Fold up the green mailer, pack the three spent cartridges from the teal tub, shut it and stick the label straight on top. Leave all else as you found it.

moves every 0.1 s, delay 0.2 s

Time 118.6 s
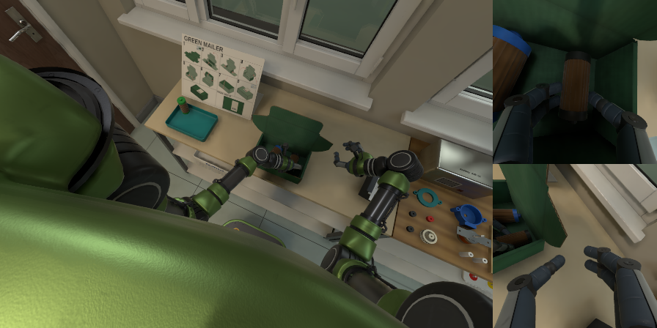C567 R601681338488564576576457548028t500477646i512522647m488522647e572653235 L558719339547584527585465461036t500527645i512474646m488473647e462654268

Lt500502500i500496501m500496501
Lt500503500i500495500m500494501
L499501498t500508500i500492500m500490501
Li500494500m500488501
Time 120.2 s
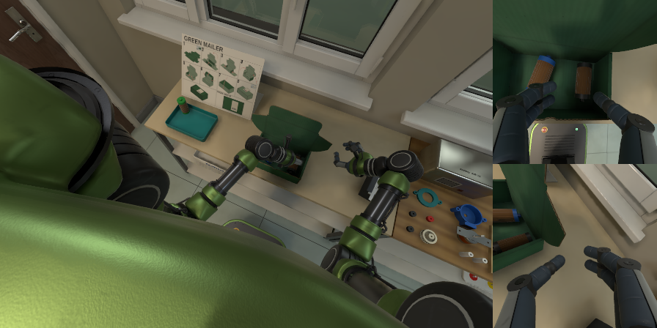C567 R601681338488564576576457548028t500477646i512522647m488522647e572653235 L547694338526589537588494454055t500537645i512465647m488463647e457654263

L430498543517529530500
L429502545516531530500
L429504545515531530500
L429505545513532529500
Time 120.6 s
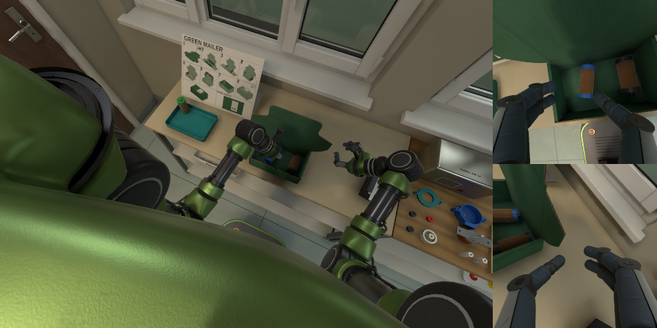C567 R601681338488564576576457548028t500477646i512522647m488522647e572653234 L528691349512587548571526435055t500537645i512465647m488464647e459654264

L428505545512531529500
L428504545510531530500
L428503545509531530500
L428501545507531530500
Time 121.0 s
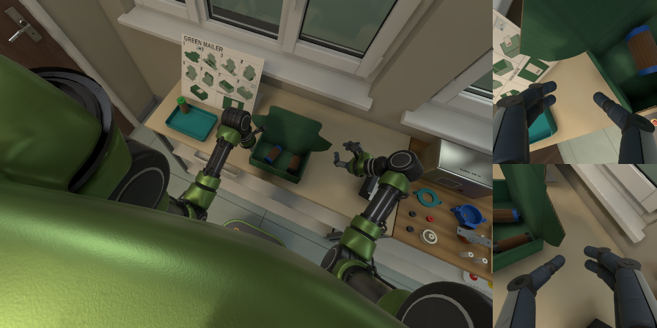C567 R601681338488564576576457548028t500477646i512522647m488522647e572653234 L505692364504581559533554423055t500537645i512465647m488464647e462654267

L428500544504531531500
L428497544500531531500
L428495544497531532500
L428492544493530533500
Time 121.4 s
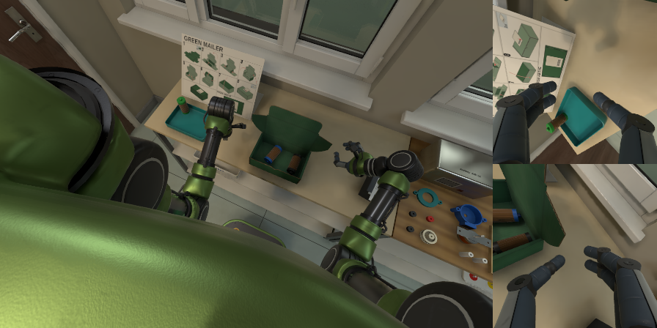C567 R601681338488564576576457548028t500477646i512522647m488522647e572653234 L482692379499576565487564424055t500537645i512465647m488464647e463654273

L427490544490530533500
L427489543487529534500
L427489543486529534500
L428492543485528534500
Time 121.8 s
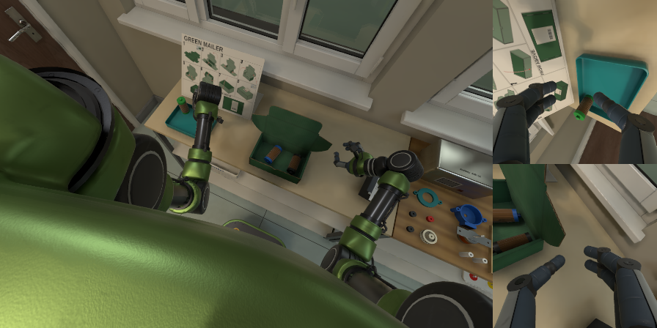C567 R601681337488564576576457548028t500477646i512522647m488522647e572653234 L459690393493579560442546433055t500537645i512465647m488464647e464653285

L431498543485527532500
L446514536488520524500
L464529528492513515500
L482529516
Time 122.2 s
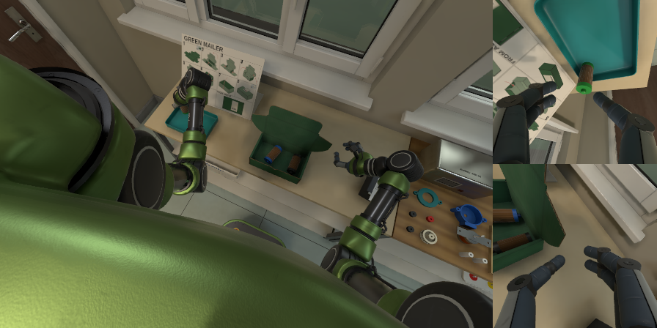C567 R601681337488564576576457548028t500477646i512522647m488522647e572653234 L436688407481583552414511450055t500537645i512465647m488464647e462649299

hold
hold
L500502499
L500500499
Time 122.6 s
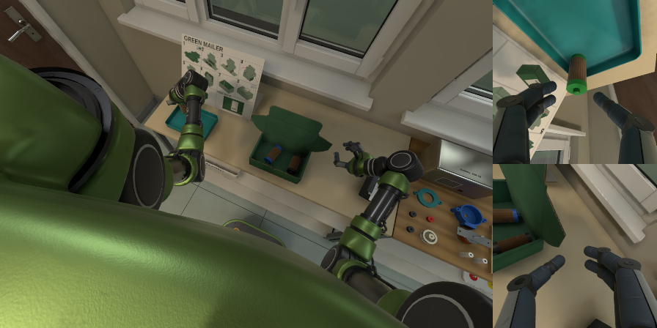C567 R601681337488564576576457548028t500477646i512522647m488522647e572653234 L429696412477584549410500457055t500537645i512465647m488464647e461646306

hold
L497508502
L492524507
L489536512
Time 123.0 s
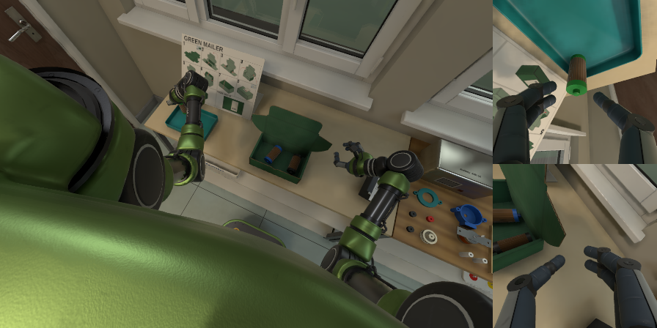C567 R601681337488564576576457548028t500477646i512522647m488522647e572653234 L429696413477584549410500457055t500537645i512465647m488464647e461646306

L488539516
L491531514
L495518508
hold
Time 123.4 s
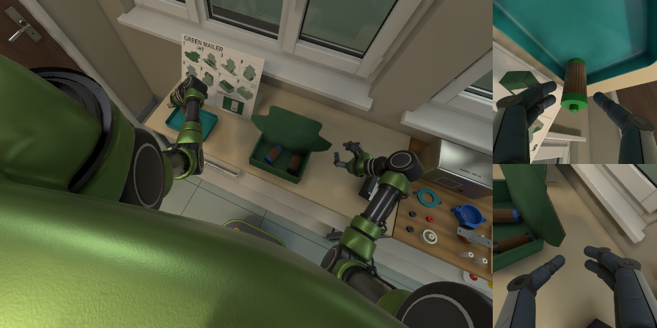C567 R601681337488564576576457548028t500477646i512522647m488522647e572653234 L426707417477584549410500457055t500537645i512465647m488464647e460643311

hold
hold
hold
hold
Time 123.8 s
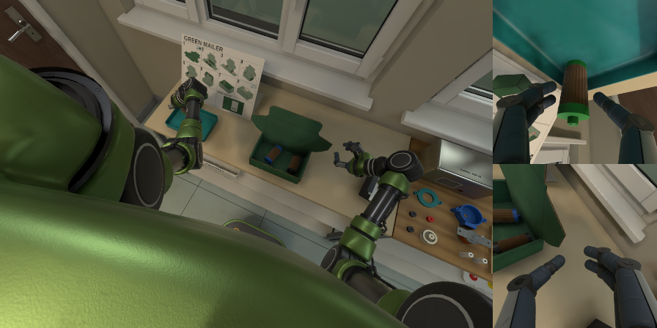C567 R601681337488564576576457548028t500477646i512522647m488522647e572653234 L425710418477584549410500457055t500537645i512465647m488464647e459641315

hold
hold
L500498499
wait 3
Lt500496501i500504500m500505500
Lt500489501i500512500m500512500
Lt500488501i500512500m500512500
Lt500495500i500504500m500504500
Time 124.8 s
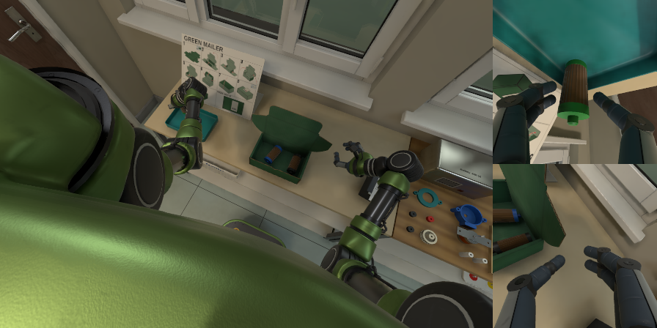C567 R601681337488564576576457548028t500477646i512522647m488522647e572653234 L425710418477584549410500457054t500536645i512465647m488465647e459641315

Lt500496499i500502499m500503499
Lt500493497i500505498m500506498
L501495499t500489496i500509497m500509497
L501477499t500490497i500508498
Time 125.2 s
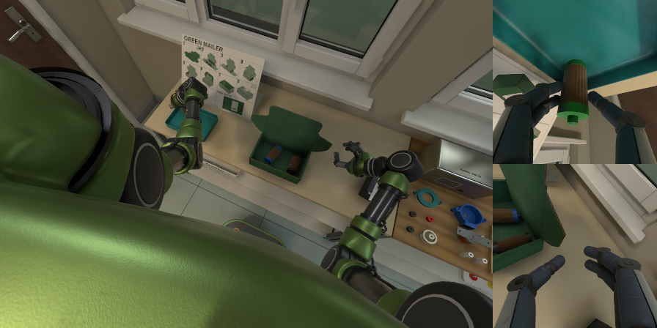C567 R601681337488564576576457548028t500477646i512522647m488522647e572653234 L425710418477584549410500457038t500528646i512473647m488473647e459641315

L502458498501500500500t500490497i500509498m500509498
L507445492504498496500
L515446482508495491500
L531461466516490482500
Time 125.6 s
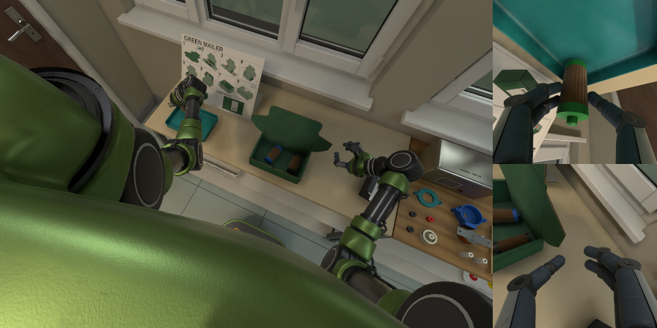C567 R601681337488564576576457548028t500477646i512522647m488522647e572653234 L425705418477584549410500457035t500526645i512474646m488474646e459642313

L545479451523486473500
L556494440527483467500
L561500437527482463500
L564503437525481462500
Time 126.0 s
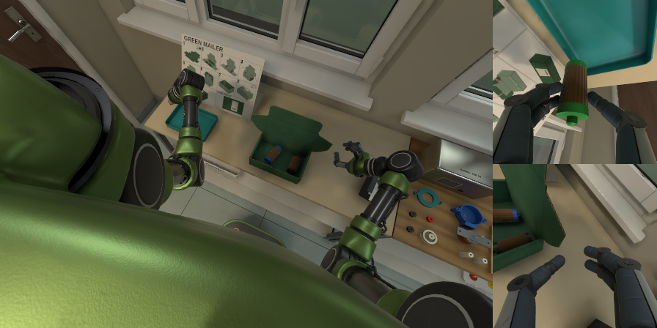C567 R601681337488564576576457548028t500477646i512522647m488522647e572653234 L436691408487578562418526450035t500526645i512474646m488474647e461651292

L566503439522480462500
L568504441517478462500
L569503443513477462500
L571503446509476462500
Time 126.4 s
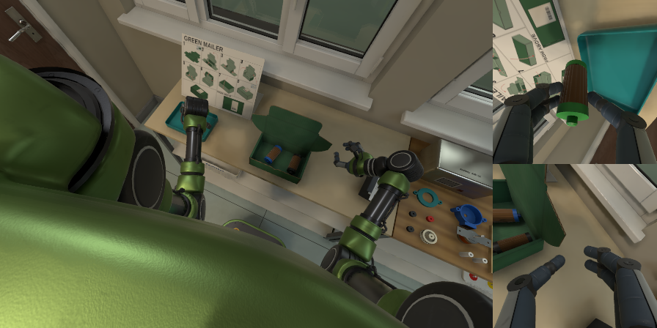C567 R601681337488564576576457548028t500477646i512522647m488522647e572653234 L454691392500562578444564448035t500526645i512474646m488474647e462654271

L572502449505475462500
L574502451501475462500
L575501453497476462500
L576501454493477461500
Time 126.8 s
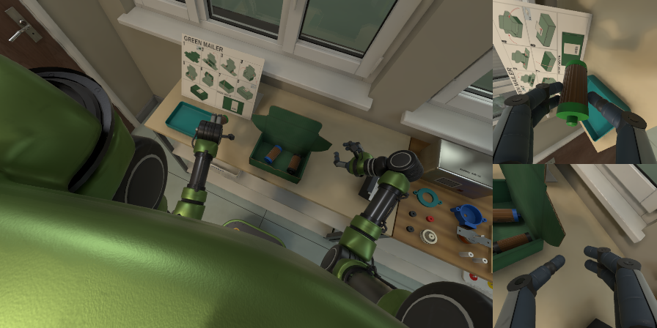C567 R601681338488564576576457548028t500477646i512522647m488522647e572653235 L476691375501551586489585449035t500526645i512475646m488474647e458653252

L577500455489477460500
L578500457485478460500
L578499458482478460500
L578499459478479461500
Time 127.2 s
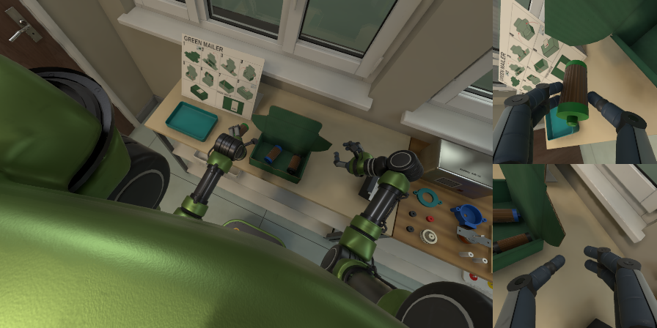C567 R601681338488564576576457548028t500477646i512522647m488522647e572653235 L501691360500555583538577449035t500526645i512475646m488474647e451652248

L578499460475480461500
L579498461472481462500
L575498463471483464500
L555498473477488474500
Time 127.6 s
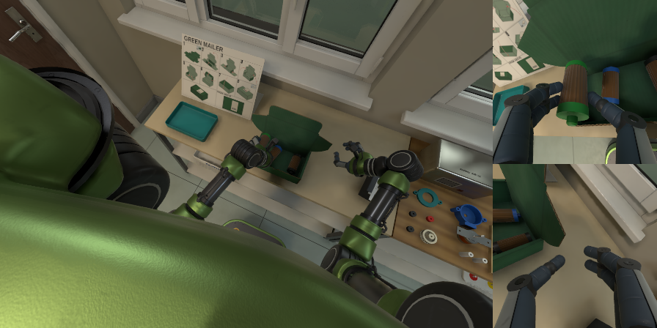C567 R601681338488564576576457548028t500477646i512522647m488522647e572653235 L526691347508570571576541450035t500526645i512475646m488474647e449652254

L531499484
hold
hold
L500500499
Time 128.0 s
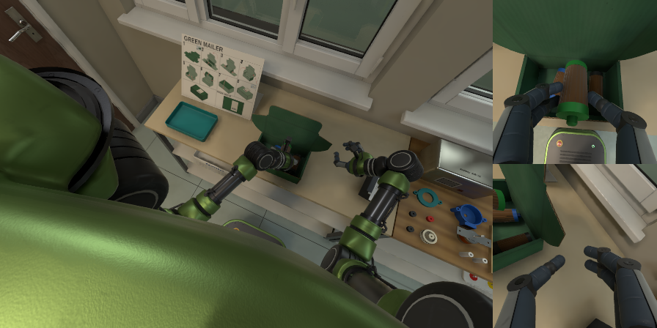C567 R601681338488564576576457548028t500477646i512522647m488522647e572653234 L545691337522582553591503458035t500526645i512475646m488474647e452653259

L499500499500500499500
hold
hold
hold
